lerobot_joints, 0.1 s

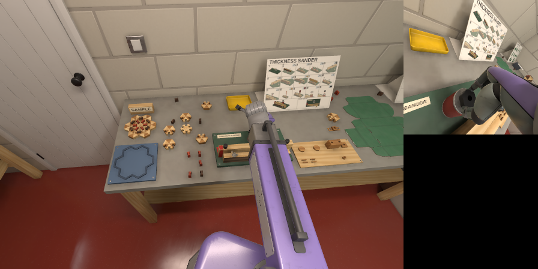R joints -18 87 57 -29 -62 53, 666 129 123, 0 -1 -100, 89 -45 0, 14, tips 11 20 122, 16 65 123, 7 33 70, -8 29 65, -17 31 57. Torso joints 696. Base. Camera 26 195 828, 57 20 -80, 33 -94 0
{"j1.pos": -18.2, "j2.pos": 86.6, "j3.pos": 56.8, "j4.pos": -29.2, "j5.pos": -62.0, "j6.pos": 53.2, "grip.pos": 16, "thumb_x.pos": 11.4, "thumb_y.pos": 19.6, "thumb_z.pos": 121.7, "index_x.pos": 15.9, "index_y.pos": 65.4, "index_z.pos": 122.7, "middle_x.pos": 6.9, "middle_y.pos": 32.7, "middle_z.pos": 70.2, "ring_x.pos": -8.1, "ring_y.pos": 28.7, "ring_z.pos": 64.5, "little_x.pos": -16.8, "little_y.pos": 31.2, "little_z.pos": 56.6, "t1.pos": 695.8, "forward.pos": 0.0, "left.pos": 0.0, "turn_left.pos": 0.0}

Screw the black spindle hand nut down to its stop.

{"j1.pos": -18.0, "j2.pos": 86.5, "j3.pos": 53.7, "j4.pos": -28.5, "j5.pos": -60.5, "j6.pos": 51.4, "grip.pos": 16, "thumb_x.pos": 11.4, "thumb_y.pos": 18.6, "thumb_z.pos": 121.7, "index_x.pos": 15.9, "index_y.pos": 66.4, "index_z.pos": 122.7, "middle_x.pos": 6.9, "middle_y.pos": 32.7, "middle_z.pos": 70.1, "ring_x.pos": -9.1, "ring_y.pos": 28.7, "ring_z.pos": 64.5, "little_x.pos": -17.8, "little_y.pos": 31.2, "little_z.pos": 56.6, "t1.pos": 695.8, "forward.pos": 0.0, "left.pos": 0.1, "turn_left.pos": 0.0}
